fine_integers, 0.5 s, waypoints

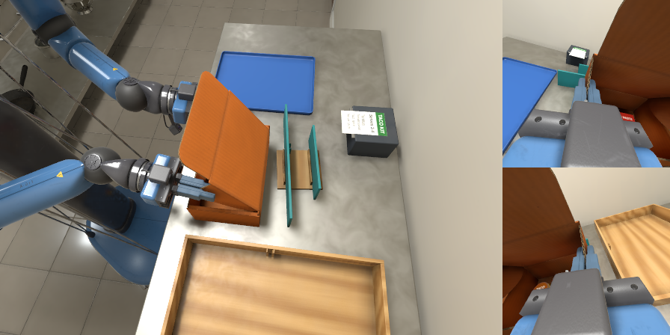R 486 -106 1013, 98 -6 -18, -7 -100 -5, 6. L 484 112 1012, 98 7 -18, 8 -100 5, 6. Base. Camera 617 -295 1511, -10 46 -88, 99 14 -4
48587,-10575,101271,24033,-1306,20023,647,48366,11167,101244,-23954,-1446,-20036,647,0,0,0

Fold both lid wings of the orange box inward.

47111,-10768,98771,21577,-388,22854,380,46815,11456,98769,-21578,-518,-22831,382,-8,11,0
